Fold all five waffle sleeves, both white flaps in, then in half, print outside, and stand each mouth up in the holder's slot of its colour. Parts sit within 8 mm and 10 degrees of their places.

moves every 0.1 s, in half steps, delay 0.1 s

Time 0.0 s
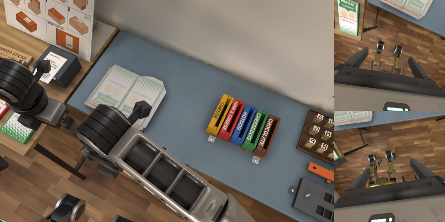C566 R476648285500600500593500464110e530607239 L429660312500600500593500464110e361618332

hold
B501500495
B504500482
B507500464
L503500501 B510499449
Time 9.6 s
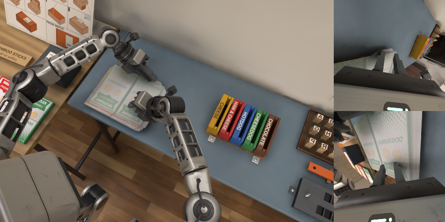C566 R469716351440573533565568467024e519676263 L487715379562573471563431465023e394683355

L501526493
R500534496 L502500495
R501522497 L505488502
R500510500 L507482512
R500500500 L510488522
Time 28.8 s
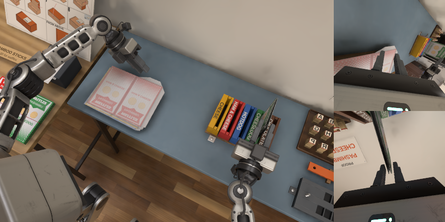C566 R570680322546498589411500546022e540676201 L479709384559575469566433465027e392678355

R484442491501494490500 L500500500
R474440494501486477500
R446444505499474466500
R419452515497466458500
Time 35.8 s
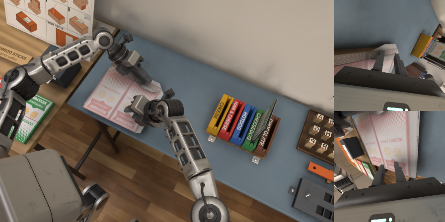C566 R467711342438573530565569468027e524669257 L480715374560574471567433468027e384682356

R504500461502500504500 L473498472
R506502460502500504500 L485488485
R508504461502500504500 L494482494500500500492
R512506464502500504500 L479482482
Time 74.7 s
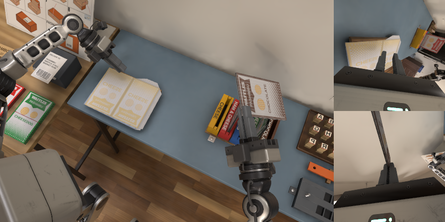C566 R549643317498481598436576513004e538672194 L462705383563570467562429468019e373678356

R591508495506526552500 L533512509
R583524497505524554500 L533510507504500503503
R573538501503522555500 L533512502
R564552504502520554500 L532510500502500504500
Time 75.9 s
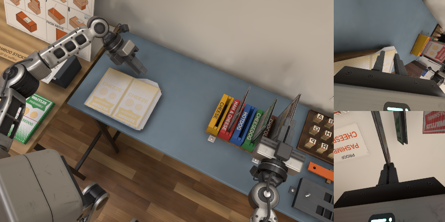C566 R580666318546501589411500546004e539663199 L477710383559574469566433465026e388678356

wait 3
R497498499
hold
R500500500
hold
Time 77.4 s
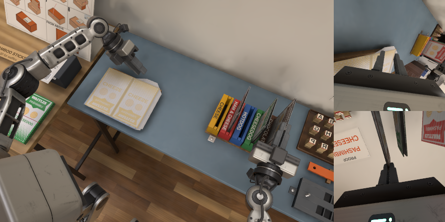C566 R579675317546498589411500546004e539672198 L477710383559574469566433465026e388678356

R500534500
R500520500
R500510500500500500518
R500502500
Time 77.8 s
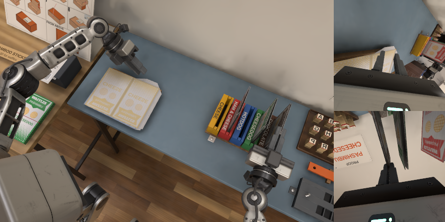C566 R579681317546498589411500546004e539675198 L477710383559574469566433465026e388678356

hold
hold
hold
hold
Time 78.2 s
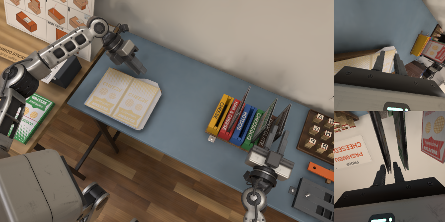C566 R579681317546498589411500546022e539675198 L477710383559574469566433465026e388678356

hold
hold
R497478495
R492456490499498498500
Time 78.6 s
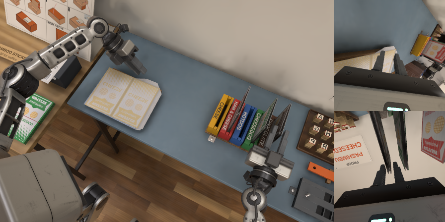C566 R579681317546499589411500546022e539674198 L477710383559574469566433465026e388678356

R485442490499494489500 L500500500
R473444497500488479500
R446448505497478470500
R417454516493468463500
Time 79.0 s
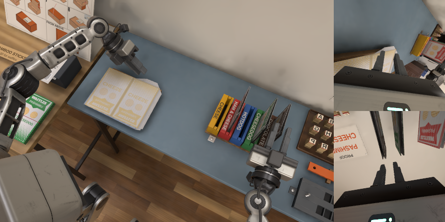C566 R575669316540494592409510540022e538670194 L477710383559574469566433465026e388678356

R398470527491462459500
R394490531490462462503
R390506533489462463500
R390514533488462466500
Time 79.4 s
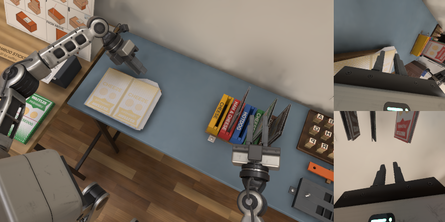C566 R553664322512494599409538513025e539670196 L477710383559574469566433465026e388678356

R393522534488462466500
R394526536491462466500
R396530535491464466500
R398534534491464466500
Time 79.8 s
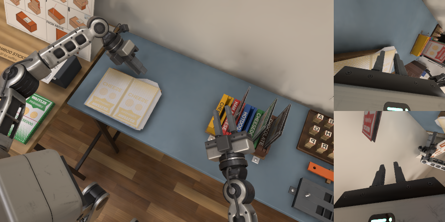C566 R530669329483503599422561485025e540670204 L477710383559574469566433465026e388678356

R399536533492462465500
R401542532494460464500
R403544531494460464500
R405546530496460463500
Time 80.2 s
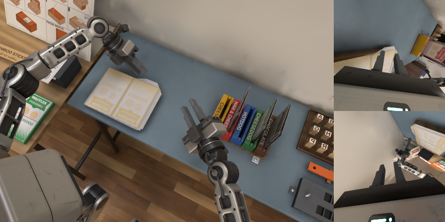C566 R508678337459516590448577462025e540672218 L477710383559574469566433465026e388678356

R408548528496460463500
R411550529498460463500e483494576
R414550527499460462500e477492579
R420552524499460462500
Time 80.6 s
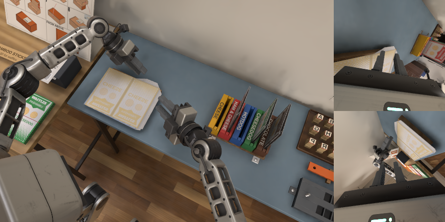C566 R488688343441533574485585450025e537672235 L477710383559574469566433465026e388678356

R429554521499460462500
R435554520499460462500
R445556517499460462500
R452554513500460463500
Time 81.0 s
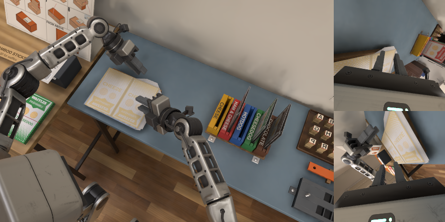C566 R473700348433552554525583451025e529672251 L477710383559574469566433465026e388678356

R464552509500460463500 L501504502500498500500
R473550506500460463500 L500510504
R485538502499468469500 L501516506500498500500
R495528498499478478500 L502518508500498500500
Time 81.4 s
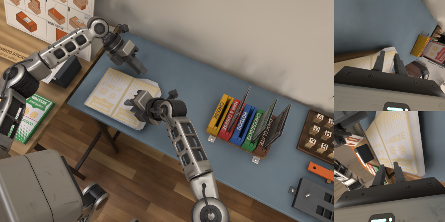C566 R466711349437570534559572464025e520672262 L477712384559574469566433466026e388679356

R500524500500490488500 L504518507500498500500e504500498
R500524500500496496500 L502518508500498500500
R498532496 L501516506500498500500
R501540493 L503512505500496500500
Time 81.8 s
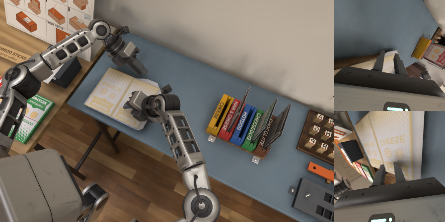C566 R466716349440575529568567468025e518672264 L477716385560574470567433467026e389680356

R501536493498502501503 L502506504
R499536494496500500503
hold
R499536494494500497500
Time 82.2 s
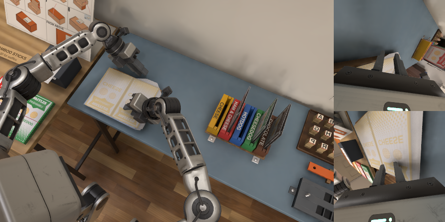C566 R466717349439573531566568470024e519674263 L478717386560574471567433468026e389680356

hold
hold
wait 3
L502502504
hold
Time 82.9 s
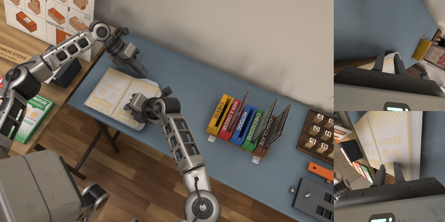C566 R466717349439573531567568470024e519673263 L478716386560574471567433468026e389680356

hold
hold
L513516495
L524530489
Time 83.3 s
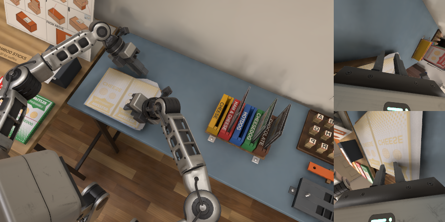C566 R466717349439573531567568470024e519673263 L479717385560574471567433468026e390681355

L525526488
L519512494
L512500498
L504492500
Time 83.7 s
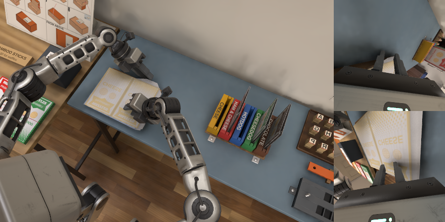C566 R466717349439573531567568470024e519673263 L483720383560574471567433468026e393682355

L504486500
L505484497
L505482493
L503482489
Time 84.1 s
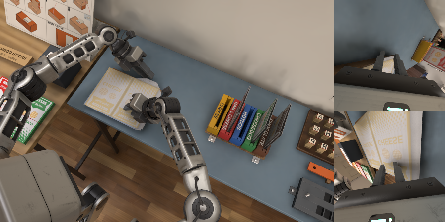C566 R466717349439573531567568469024e519673263 L483717383560575472567434468026e393681355

R500534496 L502486483
L499492478
L497498474
L495508475
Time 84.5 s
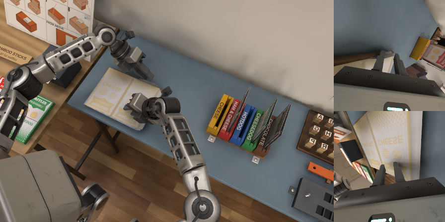C566 R466717349439573531567568469024e519673263 L483715379561574472567433468026e389680356

L496528480498502501500
L497544486
L499548489
L499554489e499514498
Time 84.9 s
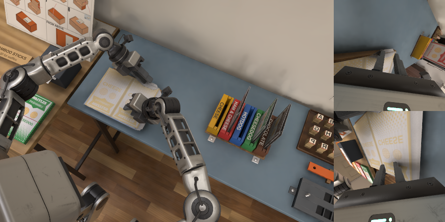C566 R466717349440573531567568469024e519673263 L482716377562573473565432467024e386682356

L499556489
hold
hold
L502526492
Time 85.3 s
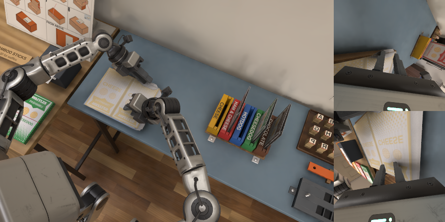C566 R466717349440573531567568469024e519673263 L482716377563573473565431467023e386682356

L503500494
R501522497 L505488502
R500508500 L508482510496502502500
R501498502 L509488520
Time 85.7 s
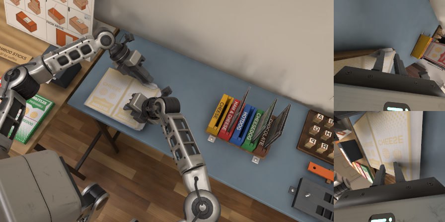C566 R465716349440574530567567468025e519673264 L483714378560574471567433468026e389680356

R500490500 L509502520
R497482495 L502512512
R495476487 L494514501
R498484480501500502500 L483510486
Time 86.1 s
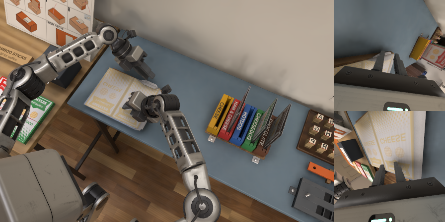C566 R465713348440575529567566468026e519671263 L483715380560574470567433468026e392680355

R500492475502500504500 L477506471
R502496471502500504500e525494470 L474502469
R505498468502500504500e525494470 L477500474
R508500466502500504500 L478502478e464494501
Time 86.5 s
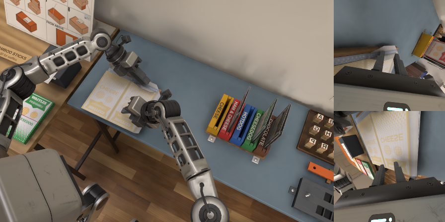C566 R465712342438573530566569469026e524669258 L478716375560574471567433468026e382681356

R509502463500500504500 L479500479e469492501
R509500463500500504500 L487490489e484496500
R512504464502500504500 L495480496500500500493e496496500
R516508466502500504500 L480482481e475492500
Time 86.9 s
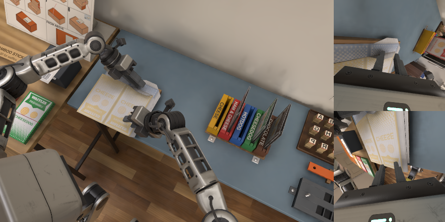C566 R468712334436571531564571470026e529670250 L475713372560574471567433468019e378680356

R517508468500500504500 L459492459500500500493
R516506471502500504500 L447502440
R517510472502500504500 L450512430
R517512477500500504500 L461516433
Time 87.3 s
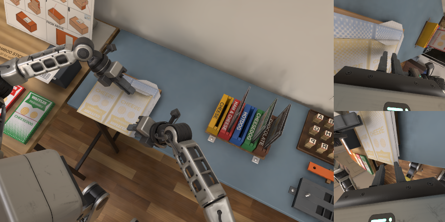C566 R471714327435568532562573470026e533673242 L466713360560574471567433468012e364680354

R514510483500500504500 L471516443
R510506492501500502500 L484518468
L493522488
L498534496
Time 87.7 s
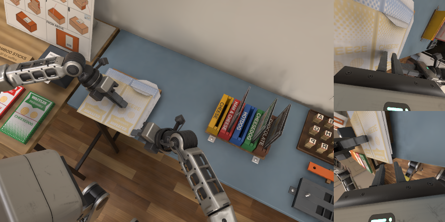C566 R473715325433567533560574471026e535675240 L462717352560574471567433468012e358681353

L496540497
L496540497
hold
L498538496
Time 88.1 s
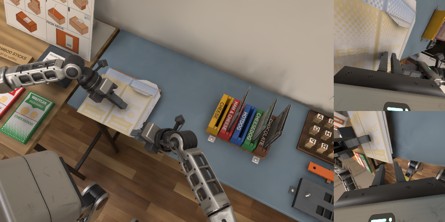C566 R473715325434567533560574471026e535674240 L461718353563573471565431468010e357682352

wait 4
R502502504
hold
hold
hold
R489518509
R476532515500502500500
